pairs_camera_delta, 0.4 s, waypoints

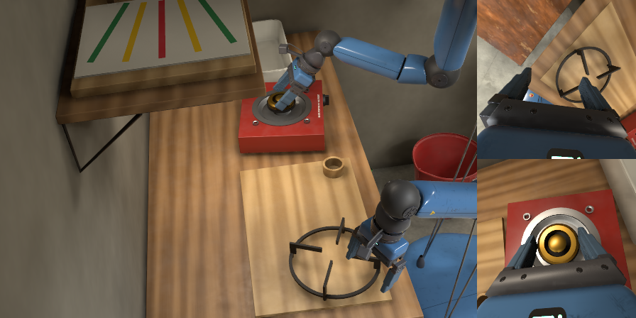R 124 -187 1960, -57 62 54, -2 -66 75, 80. L 283 238 1413, -13 72 68, -61 -60 52, 94. Base. Camera 1291, -10 -74 -66

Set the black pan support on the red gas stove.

R: position x=+0 y=-1 z=-1 rotation rx=+0.1 ry=+0.0 rz=+0.0 grip=+12 | L: position x=+0 y=+0 z=+0 | base forward=+0 left=+0 turn_left=+0.0
